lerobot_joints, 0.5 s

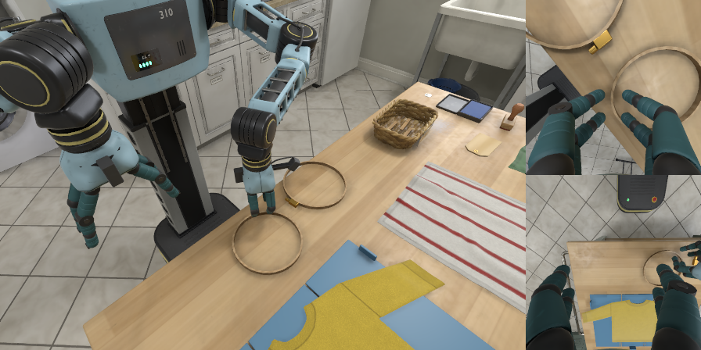R joints 104 58 -90 102 -80 100 135, 469 -263 233, 0 0 -100, 0 100 0, 112, tips 19 -66 131, 19 66 131, -19 66 131, -19 -66 131. L joints 76 9 -88 75 -104 85 35, 490 -20 42, 2 -1 -100, 85 -52 2, 22, tips 19 19 131, 19 -19 131, -19 -19 131, -19 19 131. Torso joints 749. Camera 815 -283 569, -53 45 -71, 68 74 -4
{"right_j1.pos": 103.6, "right_j2.pos": 57.9, "right_j3.pos": -89.6, "right_j4.pos": 102.1, "right_j5.pos": -80.4, "right_j6.pos": 100.1, "right_j7.pos": 135.0, "right_grip.pos": 100, "right_thumb_x.pos": 18.6, "right_thumb_y.pos": -65.8, "right_thumb_z.pos": 131.2, "right_index_x.pos": 18.6, "right_index_y.pos": 65.7, "right_index_z.pos": 131.2, "right_middle_x.pos": -18.6, "right_middle_y.pos": 65.7, "right_middle_z.pos": 131.2, "right_ring_x.pos": -18.6, "right_ring_y.pos": -65.7, "right_ring_z.pos": 131.2, "left_j1.pos": 76.0, "left_j2.pos": 8.8, "left_j3.pos": -88.2, "left_j4.pos": 75.2, "left_j5.pos": -104.2, "left_j6.pos": 85.1, "left_j7.pos": 35.3, "left_grip.pos": 20, "left_thumb_x.pos": 18.6, "left_thumb_y.pos": 19.1, "left_thumb_z.pos": 130.8, "left_index_x.pos": 18.6, "left_index_y.pos": -18.9, "left_index_z.pos": 131.1, "left_middle_x.pos": -18.6, "left_middle_y.pos": -19.0, "left_middle_z.pos": 131.1, "left_ring_x.pos": -18.6, "left_ring_y.pos": 19.2, "left_ring_z.pos": 131.3, "t1.pos": 748.7}

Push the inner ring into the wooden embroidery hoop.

{"right_j1.pos": 103.6, "right_j2.pos": 57.9, "right_j3.pos": -89.6, "right_j4.pos": 102.1, "right_j5.pos": -80.4, "right_j6.pos": 100.1, "right_j7.pos": 135.1, "right_grip.pos": 100, "right_thumb_x.pos": 18.6, "right_thumb_y.pos": -65.8, "right_thumb_z.pos": 131.2, "right_index_x.pos": 18.6, "right_index_y.pos": 65.7, "right_index_z.pos": 131.2, "right_middle_x.pos": -18.6, "right_middle_y.pos": 65.7, "right_middle_z.pos": 131.2, "right_ring_x.pos": -18.6, "right_ring_y.pos": -65.7, "right_ring_z.pos": 131.2, "left_j1.pos": 73.7, "left_j2.pos": 8.0, "left_j3.pos": -89.8, "left_j4.pos": 73.0, "left_j5.pos": -105.7, "left_j6.pos": 82.4, "left_j7.pos": 34.5, "left_grip.pos": 20, "left_thumb_x.pos": 18.6, "left_thumb_y.pos": 19.1, "left_thumb_z.pos": 130.8, "left_index_x.pos": 18.6, "left_index_y.pos": -19.5, "left_index_z.pos": 131.5, "left_middle_x.pos": -18.6, "left_middle_y.pos": -19.5, "left_middle_z.pos": 131.5, "left_ring_x.pos": -18.6, "left_ring_y.pos": 18.8, "left_ring_z.pos": 131.5, "t1.pos": 748.8}
